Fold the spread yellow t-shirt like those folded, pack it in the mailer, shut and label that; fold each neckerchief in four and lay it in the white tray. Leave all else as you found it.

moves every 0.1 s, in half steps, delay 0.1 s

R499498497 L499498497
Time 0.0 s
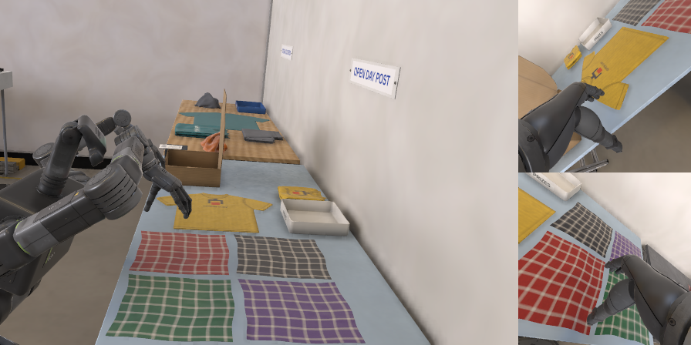C516 R441632571500600500600500495096t515488623i521606624m504606625r487607622l472604602e424594493 L396644700500600500400500505096t515512623i521394624m504394625r487393622l472396602e312634677

E510497
E535488
E567478
E591469
L498496499 E597468
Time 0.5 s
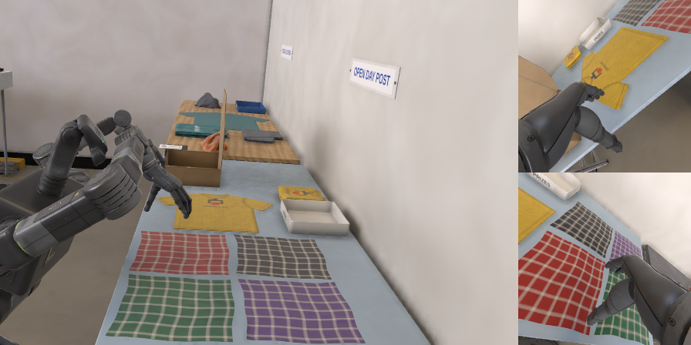C516 R441632571500600500600500495096t515488623i521606624m504606625r487607622l472604602e424594493 L396644700500600500400500505096t515512623i521394624m504394625r487393622l472396602e312634677

E581473
hold
hold
hold
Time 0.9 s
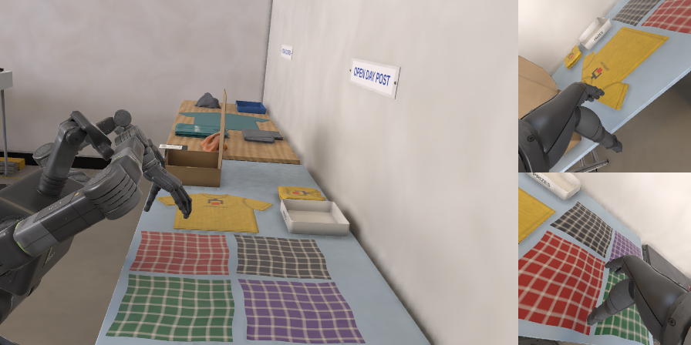C516 R441632571500600500600500495096t515488623i521606624m504606625r487607622l472604602e424594493 L396644701500600500400500505096t515512623i521394624m504394625r487393622l472396602e312634677

hold
hold
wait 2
R496496498 L497496497
R496486498e496490504 L496488498e494490500
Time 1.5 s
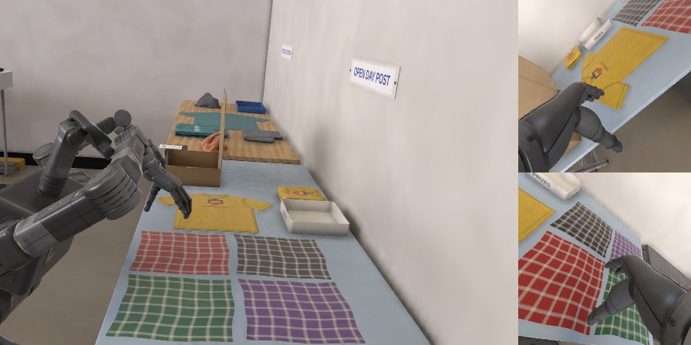C516 R441632571500600500600500495096t515488623i521606624m504606625r487607622l472604602e424594493 L396644701500600500400500505096t515512623i521394624m504394625r487393622l472396602e312634677

R493472498500500497500e493478504 L494474497500500497500e490476501
R493458498e486464502 L493460498e486460505
R493452498e483456502 L494454497e487450510
R496444498e480450502 L496446498e490442512
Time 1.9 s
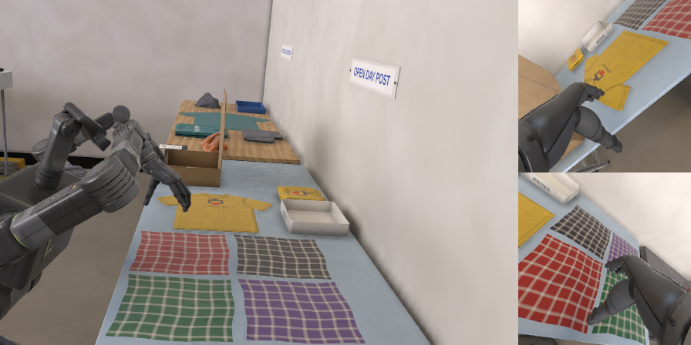C516 R440626571501600500600499495096t515488623i521606624m504606625r487607622l472604602e422590493 L396638700501600500400501505096t515512623i521394624m504394625r487393622l472396602e310630677

R499442499e479448501 L499440499e493440513
R500446497e479450501 L499444499e491444511
R500452497e482452501 L500452497e491448511
R499454499e482452501 L500454497e490448510
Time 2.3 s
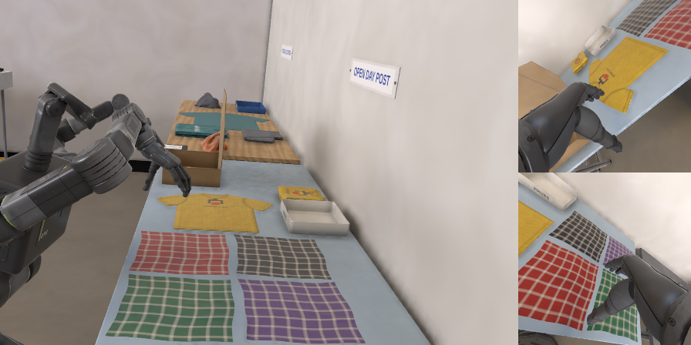C516 R440615571501600500600499495096t515488623i521606624m504606625r487607622l472604602e418580493 L395627700501600500400501505096t515512623i521394624m504394625r487393622l472396602e309618679

R499458499e483454502 L499456499e490450510
R500458497e484454501 L501456499e491448508
R500456497e484454501 L501452499e493448510
R501454499e484454504 L500452497e493448510
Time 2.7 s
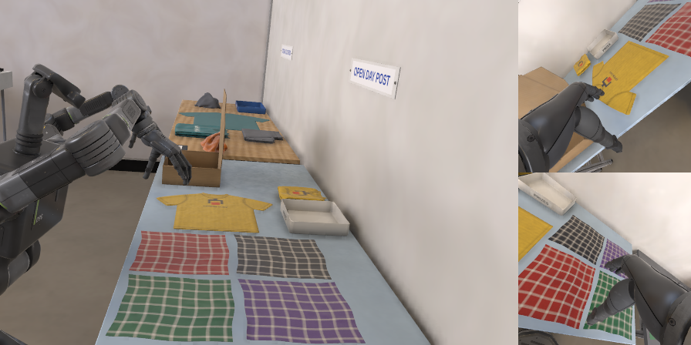C516 R440606571501600500600499495096t515488623i521606624m504606625r487607622l472604602e415571493 L395619701501600500400501505096t515512623i521394624m504394625r487393622l472396602e307607681

R501454499e484452504 L500452497e491448508
R503454497e484452504 L503454497e493446507
R502456496e486456502 L501454499e496448507
R503458497e487458504 L501456499e496450507
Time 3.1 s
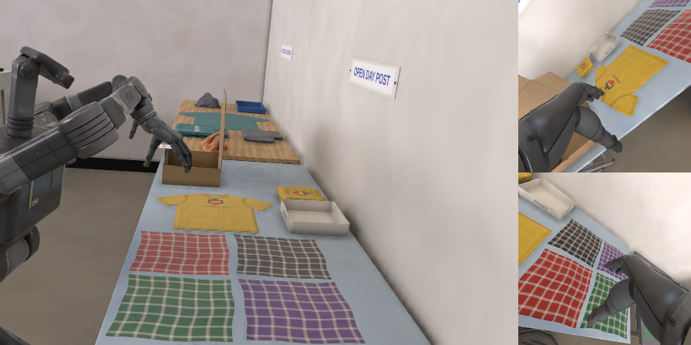C516 R440597571501600500600499495096t515488623i521606624m504606625r487607622l472604602e411561493 L395610701501600500400501505096t515512623i521394624m504394625r487393622l472396602e305596683

R501460499e489458502 L503458497e496452507
R501458499e489456505 L503456497e496448507
R503456497e490456504 L503452497e497446506
R503456497e490456504 L503452497e497444506
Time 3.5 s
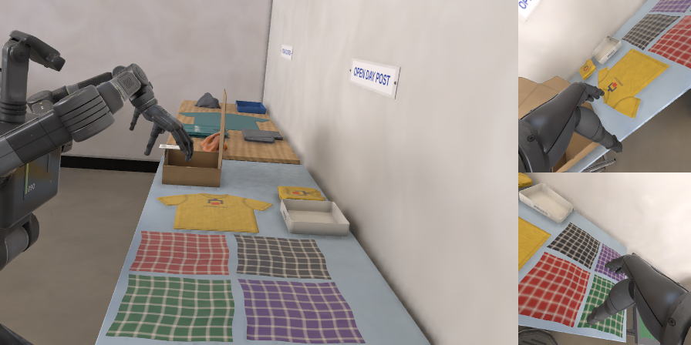C516 R440589571501600500600499495096t515488623i521606624m504606625r487607622l472604602e409553493 L396601701501600500400501505096t515512623i521394624m504394625r487393622l472396602e304586684

R503462497501500501500e491458503 L503460497501500501500e496444504
R503472497e494464503 L503470497e494448503
R504484496e498478504 L503482497e496464501
R503494497 Le496480498
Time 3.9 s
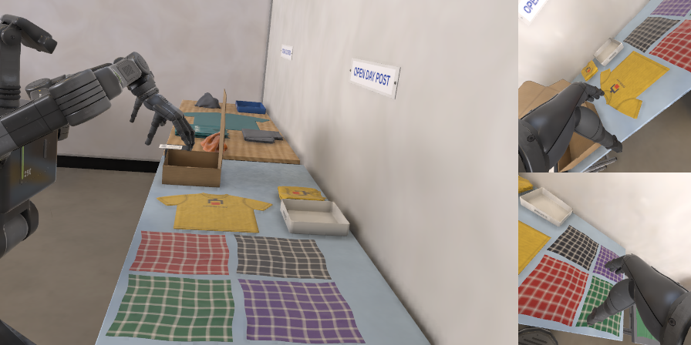C516 R440582571500600500600500495096t515488623i521606624m504606625r487607622l472604602e407544493 L396594701500600500400500505096t515512623i521394624m504394625r487393622l472396602e303575685

R503502497
hold
R501496499500500500500
L500496497
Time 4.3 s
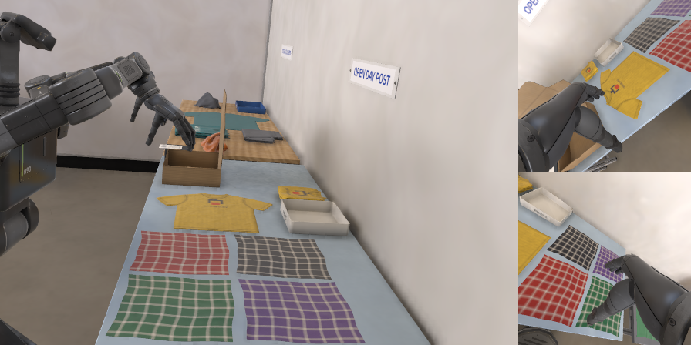C516 R441583571500600500600500495096t515488623i521606624m504606625r487607622l472604602e407544493 L396594701500600500400500505096t515512623i521394624m504394625r487393622l472396602e303573685

R500496497
R499498499501500501500
R497502503506500503500
R493508513513500507500
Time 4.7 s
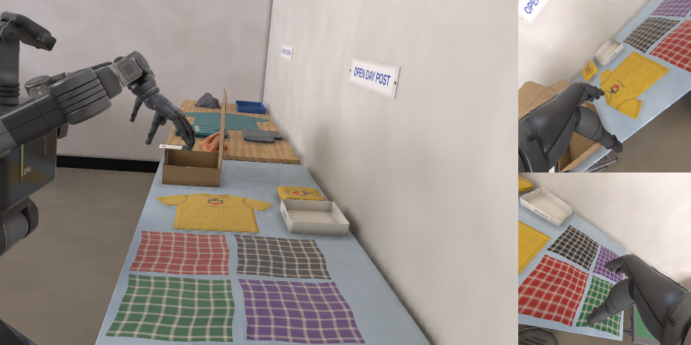C516 R440582571499600501600501495096t515488623i521606624m504606625r487607622l472604602e407544493 L396594701500600500400500505096t515512623i521394624m504394625r487393622l472396602e303573685

R487512521521500513500e506512497
R479516531529502519500e507516493
R473516539537504525500e509520492
R466512549544504532500e512528489
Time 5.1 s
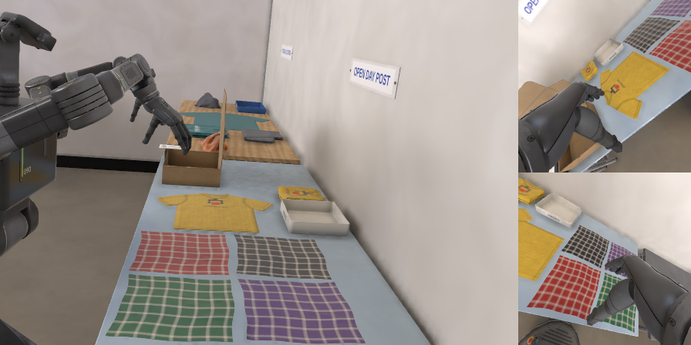C516 R437585577489598516599511495096t515488623i521606624m504606625r487607622l472604602e408546492 L396594701500600500400500505096t515512623i521394624m504394625r487393622l472396602e303573685

R460508554553506541500e513534485
R453496558558510547500e515540483
R449484559563516556500e513542479
R449468559567520566500e513550476
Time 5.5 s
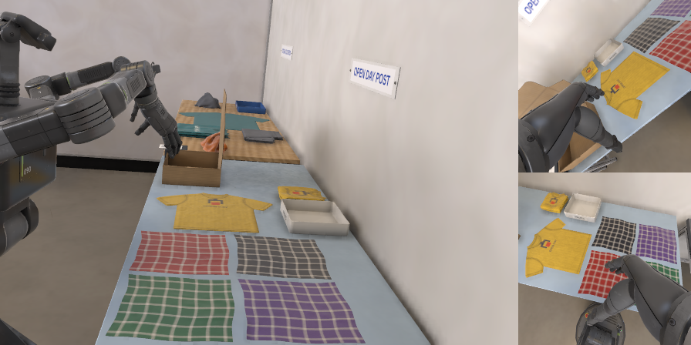C516 R427585590465579550591541499096t515488623i521606624m504606625r487607622l472604602e411553488 L396594701500600500400500505096t515512623i521394624m504394625r487393622l472396602e303573685

R453450555571524576500e513558476
R463430546573526586500e512562475
R476412533572530594500e509566472
R497396517573532604500e506568472
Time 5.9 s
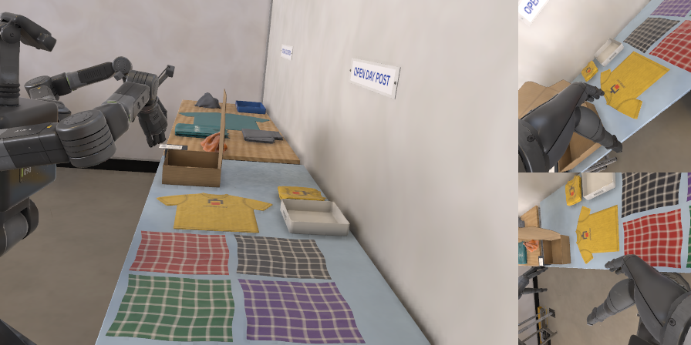C516 R417572602448521583558580516096t515488623i521606624m504606625r487607622l472604602e413563483 L396594701500600500400500505096t515512623i521394624m504394625r487393622l472396602e303573685

R520392495572532611500e502572468
R547390474573532621500e498572466
R574400453570530624500e494572467
R598416432570528629500e491572470
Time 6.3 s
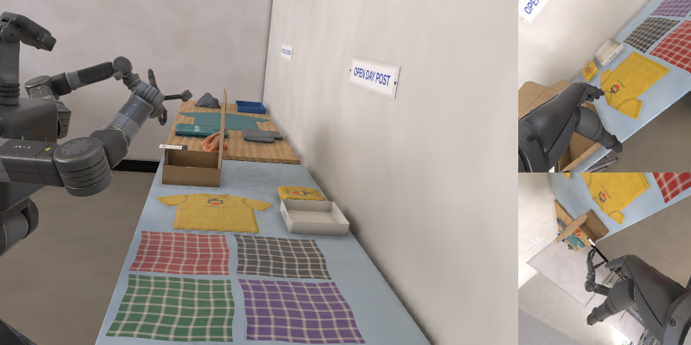C516 R423548601482449584496586551096t515488623i521606624m504606625r487607622l472604602e414576477 L396594700500600500400500505096t515512623i521394624m504394625r487393622l472396602e303573685

R616438416568526628500
R629466400570524629500
R628496391567522624500
R628524382569522622500
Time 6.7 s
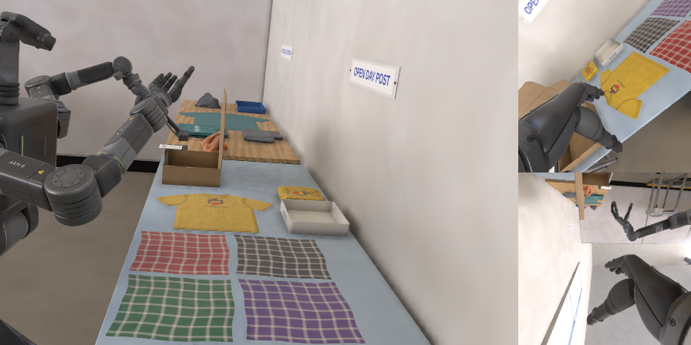C516 R449537583553432552454528584096t515488623i521606624m504606625r487607622l472604602e412590470 L396594701500600500400500505096t515512623i521394624m504394625r487393622l472396602e303573685

R617550379567524615500
R601572383565524607500e475546471
R584590385562526601500e475538471
R567602390561528597500e474534472
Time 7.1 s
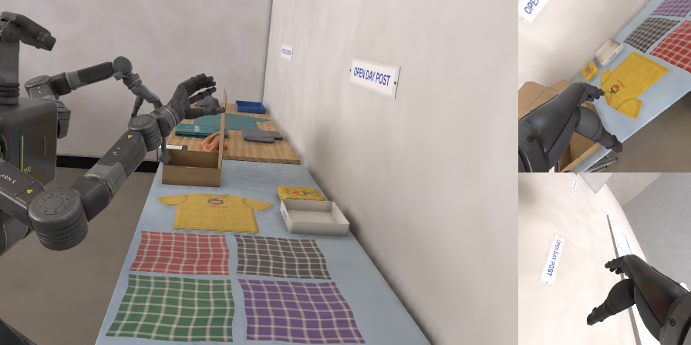C516 R474550559596479518474457587096t515488623i521606624m504606625r487607622l472604602e407600464 L396594700500600500400500505096t515512623i521394624m504394625r487393622l472396602e303573685

R547614395558530591500e474532475
R530620400553532585500e474528475
R514624407550534579500e475528477
R500620415545536573500e475524479
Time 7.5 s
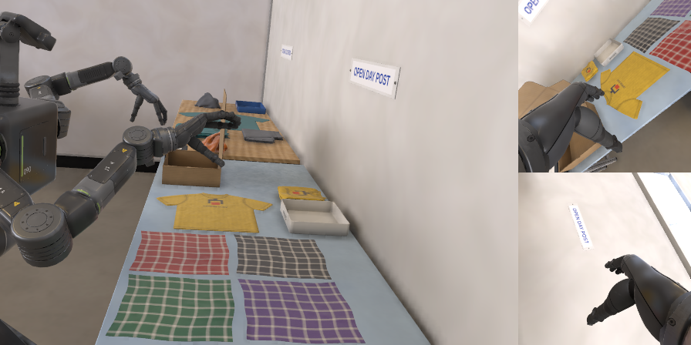C516 R482575538593537501528428563096t515488623i521606624m504606625r487607622l472604602e401607458 L396594700500600500400500505096t515512623i521394624m504394625r487393622l472396602e303573685

R484614422540536569500e477520481
R474606428535536563500e477516481
R467598435531534556500e479516484
R463588444525532550500e481512485
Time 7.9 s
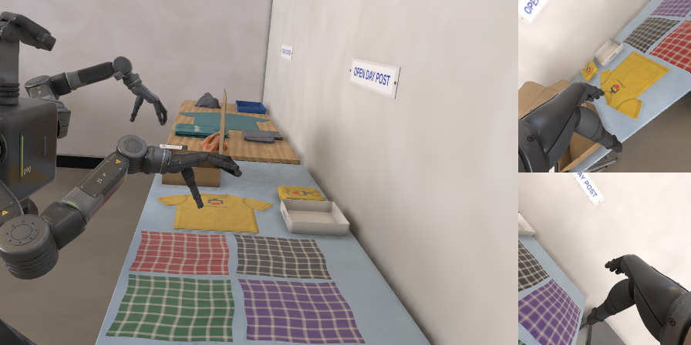C516 R478599523566575497572438532096t515488623i521606624m504606625r487607622l472604602e396611453 L396594700500600500400500505096t515512623i521394624m504394625r487393622l472396602e303573685

R459578451520530544500e482510484
R460564458517528539500
R461554462513524534500
R466544469510520529500
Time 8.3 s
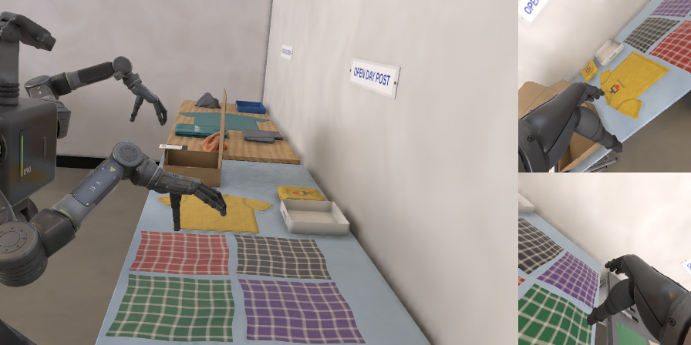C516 R469615514540591498591460508096t515488623i521606624m504606625r487607622l472604602e392614450 L396594700500600500400500505096t515512623i521394624m504394625r487393622l472396602e303573685

R474534475506516521500
R479526481504514516500
R486516488501508510500
R495506494501504504500
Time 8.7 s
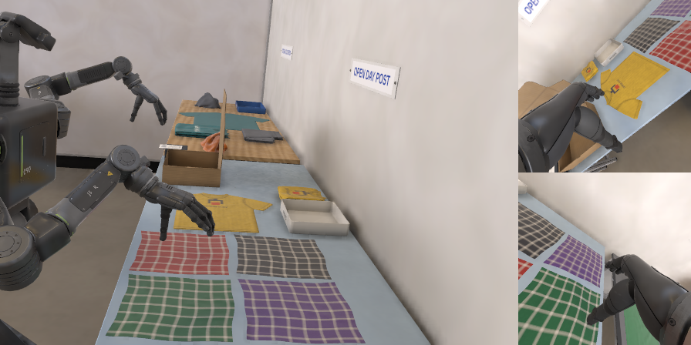C516 R463622510527596499596473496096t515488623i521606624m504606625r487607622l472604602e390615449 L396594700500600500400500505096t515512623i521394624m504394625r487393622l472396602e303573685

hold
hold
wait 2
R502498496
hold
